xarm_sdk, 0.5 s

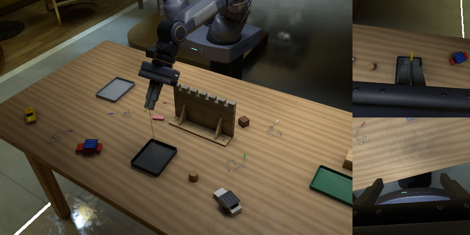R 377 6 300, 0 0 -100, 0 -100 0, 110. L 745 398 224, 63 14 -76, 22 -98 0, 3. Base. Camera 1207 1009 813, -52 -56 -65, -70 71 -6
right.set_servo_cartesian([377.3, 5.9, 300.4, 179.9, 0.1, 0.0])
right.set_gripper_position(850)
left.set_servo_cartesian([745.4, 398.1, 223.7, 179.9, -40.3, 12.8])
left.set_gripper_position(22)
base.move(0.0, 0.0, 0.0)

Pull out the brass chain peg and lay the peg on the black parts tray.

right.set_servo_cartesian([377.3, 5.9, 300.3, 180.0, 0.1, 0.0])
left.set_servo_cartesian([745.4, 397.2, 128.8, 180.2, -31.3, 12.6])
left.set_gripper_position(0)
base.move(0.1, 0.2, 0.0)
